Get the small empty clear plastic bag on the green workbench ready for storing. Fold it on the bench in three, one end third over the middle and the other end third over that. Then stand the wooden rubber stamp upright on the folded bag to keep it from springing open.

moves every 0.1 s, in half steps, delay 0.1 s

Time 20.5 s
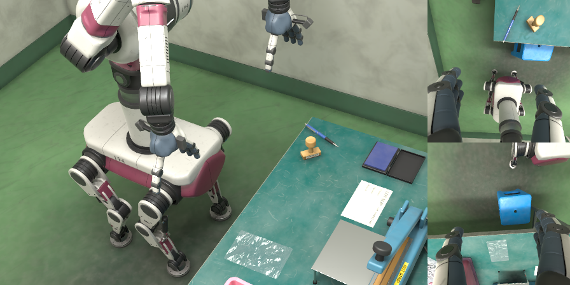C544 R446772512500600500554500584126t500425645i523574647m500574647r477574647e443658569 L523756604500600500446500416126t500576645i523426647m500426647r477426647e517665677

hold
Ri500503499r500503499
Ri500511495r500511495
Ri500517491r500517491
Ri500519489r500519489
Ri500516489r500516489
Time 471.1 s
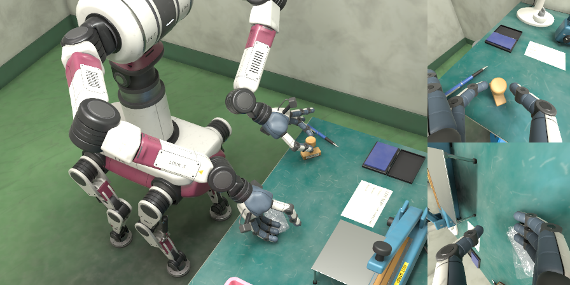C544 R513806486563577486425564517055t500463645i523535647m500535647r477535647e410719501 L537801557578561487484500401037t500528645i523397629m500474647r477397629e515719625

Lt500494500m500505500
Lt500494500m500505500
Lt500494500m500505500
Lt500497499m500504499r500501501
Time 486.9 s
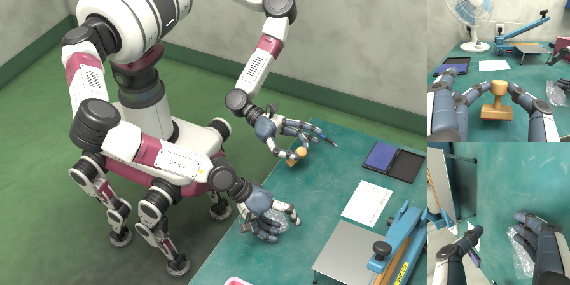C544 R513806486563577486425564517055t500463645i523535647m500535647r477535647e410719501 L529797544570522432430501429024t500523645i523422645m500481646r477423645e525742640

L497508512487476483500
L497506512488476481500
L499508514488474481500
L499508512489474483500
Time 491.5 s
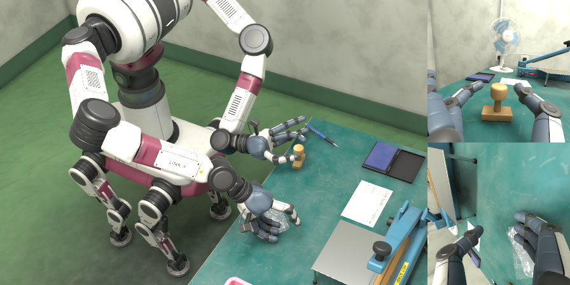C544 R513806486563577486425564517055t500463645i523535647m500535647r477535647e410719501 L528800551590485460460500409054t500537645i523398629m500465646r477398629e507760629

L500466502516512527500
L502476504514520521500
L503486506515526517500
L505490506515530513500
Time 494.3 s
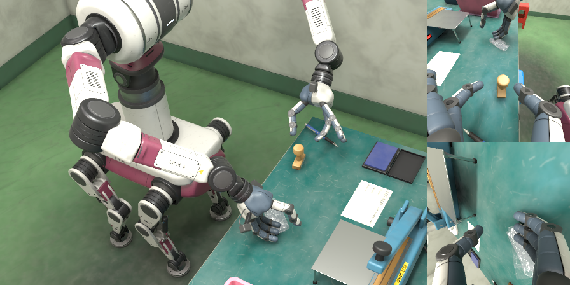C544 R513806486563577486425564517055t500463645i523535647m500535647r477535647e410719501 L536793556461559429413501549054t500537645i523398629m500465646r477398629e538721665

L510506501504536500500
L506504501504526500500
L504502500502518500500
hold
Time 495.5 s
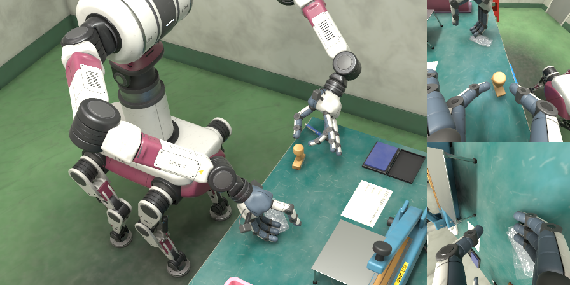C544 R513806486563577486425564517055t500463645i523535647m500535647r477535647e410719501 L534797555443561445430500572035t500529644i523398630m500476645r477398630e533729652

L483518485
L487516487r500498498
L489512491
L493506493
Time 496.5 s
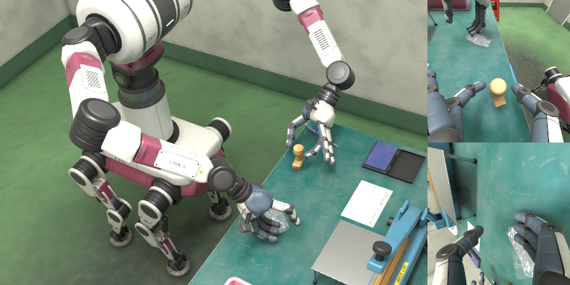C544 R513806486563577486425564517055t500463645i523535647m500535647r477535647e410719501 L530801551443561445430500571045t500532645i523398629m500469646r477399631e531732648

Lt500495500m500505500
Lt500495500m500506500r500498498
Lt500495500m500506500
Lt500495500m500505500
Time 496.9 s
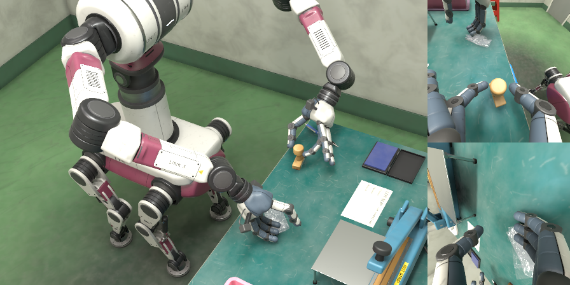C544 R513806486563577486425564517055t500463645i523535647m500535647r477535647e410719501 L530801551443561445430500571035t500527645i523398629m500474647r477400631e531732648

Lt500495500m500506500
Lt500495500m500506500
Lt500499500m500503499
Lt500496498i500502502m500507497r500499499
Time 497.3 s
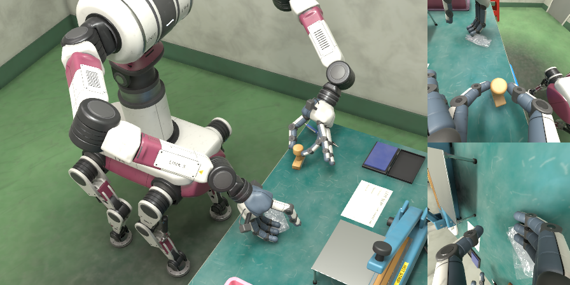C544 R513806486563577486425564517055t500463645i523535647m500535647r477535647e410719501 L530801551443561445430500571026t500523645i523398629m500479648r477400632e531732648

Lt500493497i500506505m500512495r500502502
Lt500491497i500506505m500513495r500505504
Lt500491497i500506505m500513496r500507505
Li500506505r500507505
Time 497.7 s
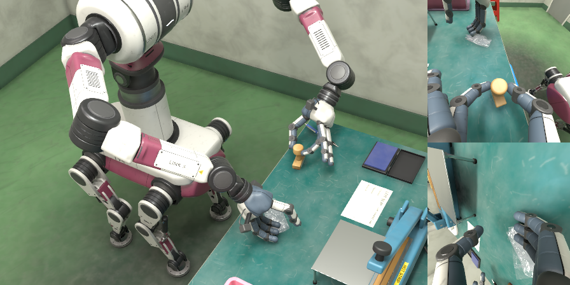C544 R513806486563577486425564517055t500463645i523535647m500535647r477535647e410719501 L530801551443561445430500571024t500522645i523403633m500480646r477404635e531732648

Li500507505r500507505
Li500507505r500507504
Li500507504
L500496500i500506504r500504502
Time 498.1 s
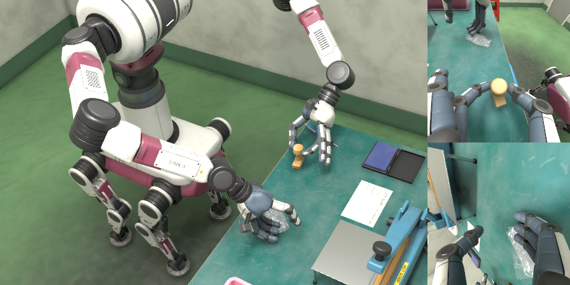C544 R513806486563577486425564517055t500463645i523535647m500535647r477535647e410719501 L530801551443561445430500571024t500522645i523410639m500480646r477413641e531732648

L500492498i500505503r500505503
L498486496500498498500i500505502r500506503
L497478492500496500500i500502501r500504502
L499476492500496500500i500503501r500502501
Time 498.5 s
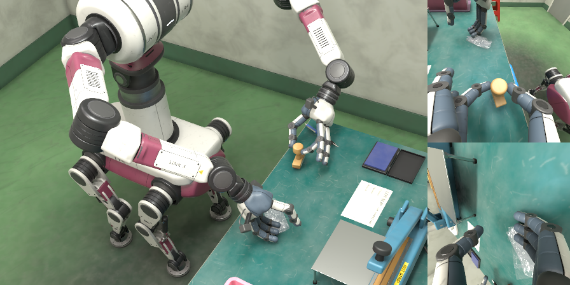C544 R513806486563577486425564517055t500463645i523535647m500535647r477535647e410719501 L530799550444562444429500571024t500522645i523417643m500480646r477419644e532730649

L499482494i500504502r500502501
L498488496500498500500
hold
hold
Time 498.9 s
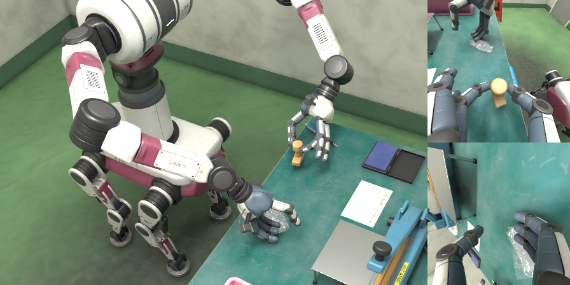C544 R513806486563577486425564517055t500463645i523535647m500535647r477535647e410719501 L529795549445561443428500569024t500522645i523421645m500480646r477421645e532727649

hold
L497496492500496500500
L490490481500492500500
L481484464500486500500
L476478454500482500500
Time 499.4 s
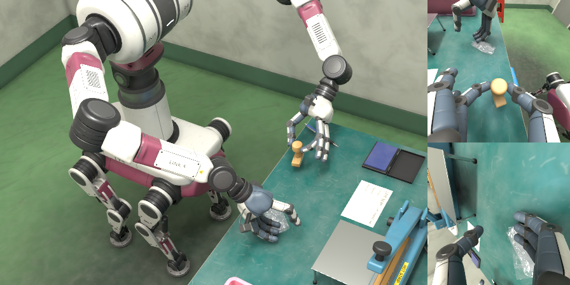C544 R513806486563577486425564517055t500463645i523535647m500535647r477535647e410719501 L528795547447561442426500567024t500522645i523421645m500480646r477421645e532726649

L472476449500480500500
L472476447500478500500
L470480449500478500500
L464484451500482500500
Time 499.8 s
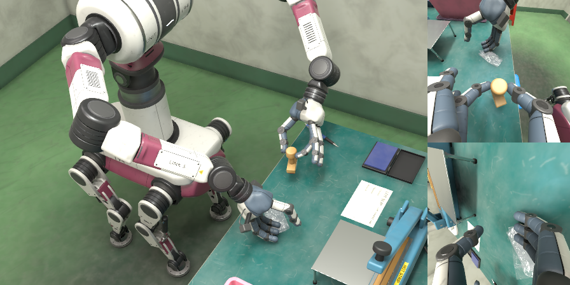C544 R513806486563577486425564517055t500463645i523535647m500535647r477535647e410719501 L523790537456561435417500556024t500522645i523421645m500480646r477421645e530721645

L460490454500484500500
L458492456500484500500
L455494458500484500500
L457496458500484500500
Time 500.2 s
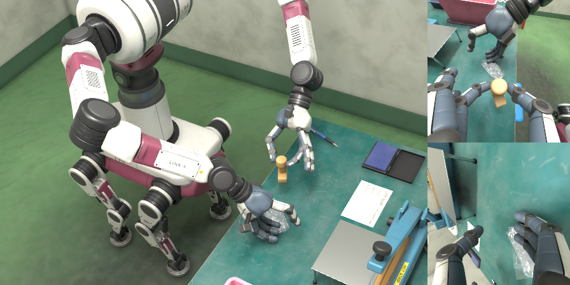C544 R513806486563577486425564517055t500463645i523535647m500535647r477535647e410719501 L515787527464562430411499545024t500522645i523421645m500480646r477421645e526716638

L461496459498486500500
L467496461498488498500
L481498466500490498500
L491498469500490500500
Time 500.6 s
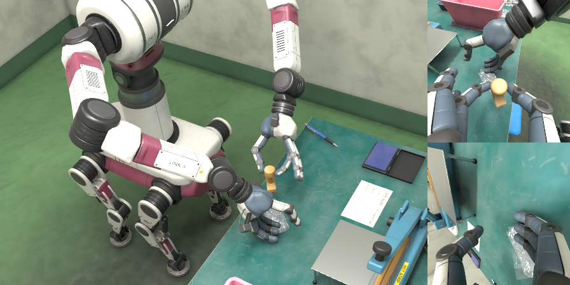C544 R513806486563577486425564517055t500463645i523535647m500535647r477535647e410719501 L507787518472561426406500535024t500522645i523421645m500480646r477421645e520713631

L498500472500492500500
L500502472500492500500
L502500472500492500500
L500500474500494500500
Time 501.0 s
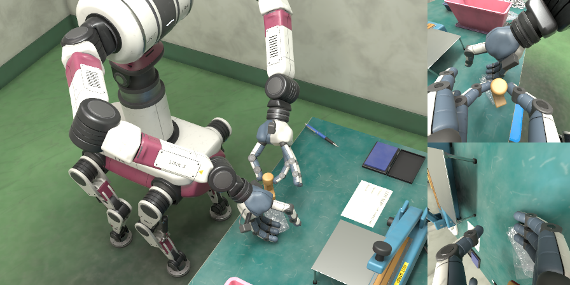C544 R513806486563577486425564517055t500463645i523535647m500535647r477535647e410719501 L506787511477562425404500529024t500522645i523421645m500480646r477421645e515713625

L502500480500496500500
L501500488
L501500494500498500500
L500500498
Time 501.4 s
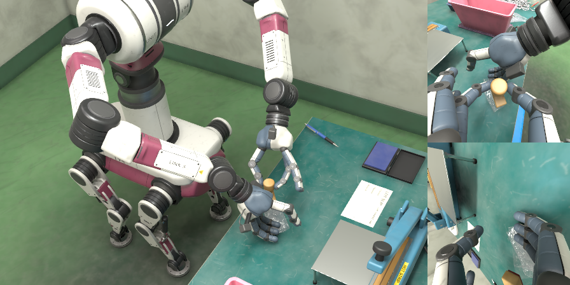C544 R513806486563577486425564517055t500463645i523535647m500535647r477535647e410719501 L506787507479562424404500526024t500522645i523421645m500480646r477421645e512714622

hold
hold
L500500498
L500502498
L500506496500498500500
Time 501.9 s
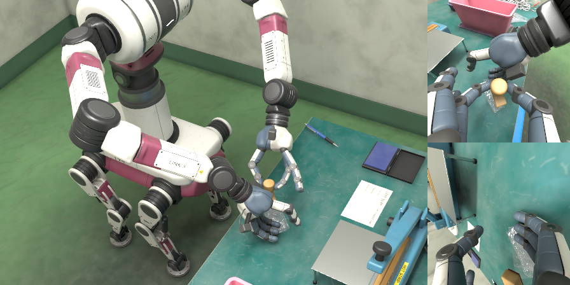C544 R513806486563577486425564517055t500463645i523535647m500535647r477535647e410719501 L506787507480562424403500526024t500522645i523421645m500480646r477421645e511714621

L500508496
L500508496500498500500
L500508496500496500500
L500508496
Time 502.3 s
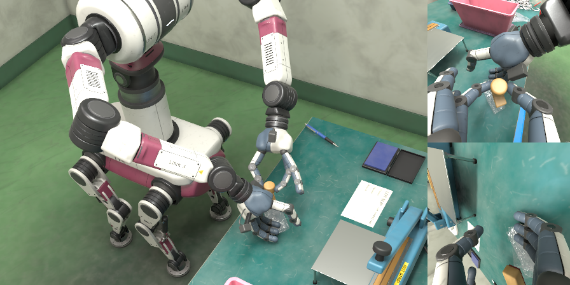C544 R513806486563577486425564517055t500463645i523535647m500535647r477535647e410719501 L506788506480562424403500525024t500522645i523421645m500480646r477421645e511716621

L500508498500496500500
L502508500500496500500
L500508502500496498500
L500508500500496498500
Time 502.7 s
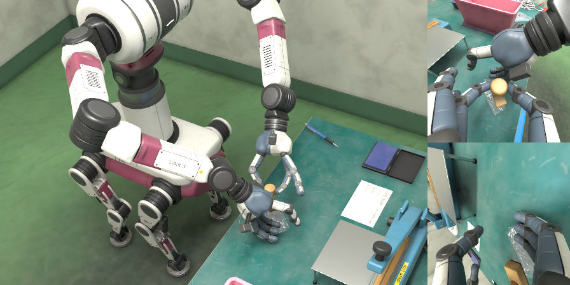C544 R513806486563577486425564517055t500463645i523535647m500535647r477535647e410719501 L507790505483562423402499522024t500522645i523421645m500480646r477421645e510716620

L500506500500496500500
L502506500
L502504500
hold
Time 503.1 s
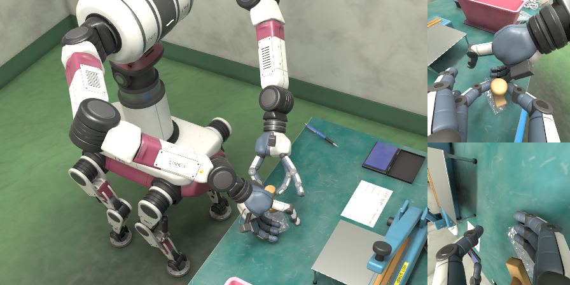C544 R513806486563577486425564517055t500463645i523535647m500535647r477535647e410719501 L507791505485562423402500519024t500522645i523421645m500480646r477421645e509717620

L500500500
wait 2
L500502500500498500500
hold
L500504500500498500500
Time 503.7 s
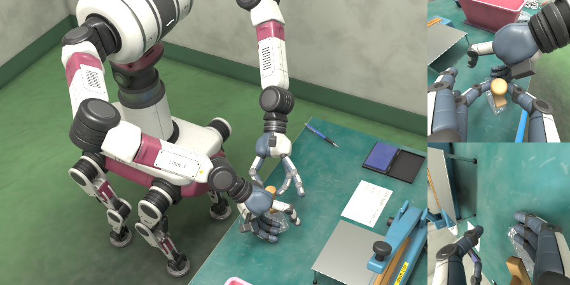C544 R513806486563577486425564517055t500463645i523535647m500535647r477535647e410719501 L507792505485562423402500519024t500522645i523421645m500480646r477421645e509717620

L502506502500496500500
L500508502500496500500
L500506500500496500500
L500506500500496500500
